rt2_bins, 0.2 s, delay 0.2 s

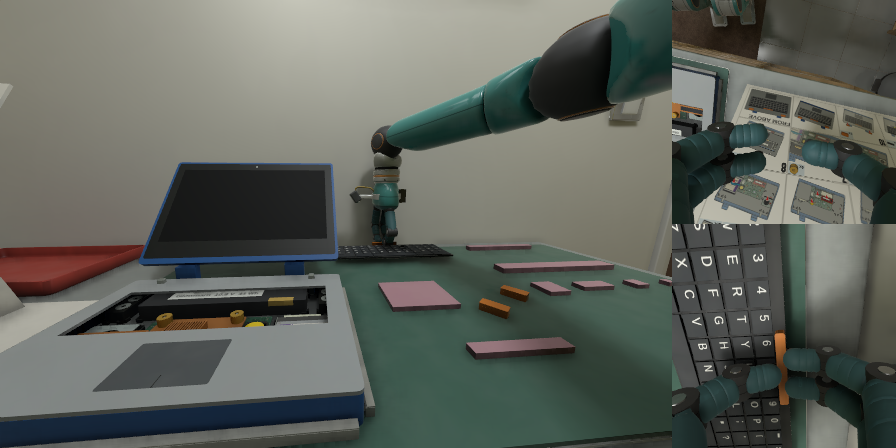R 664 -269 20, 0 -1 -100, 98 -18 0, 1, tips 0 -11 129, 12 8 131, -12 8 130. L 370 342 250, 0 1 -100, 1 100 1, 24, tips 0 22 129, 12 -20 131, -12 -20 130. Base. Camera 188 -24 166, 95 -25 -18, -25 -97 0

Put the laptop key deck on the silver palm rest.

0 104 129 141 128 128 128 255 128 128 128 128 128 128 128 128 128 128 128 128 128 128 128 206 128 128 128 128 128 128 128 128 128 128 128 128
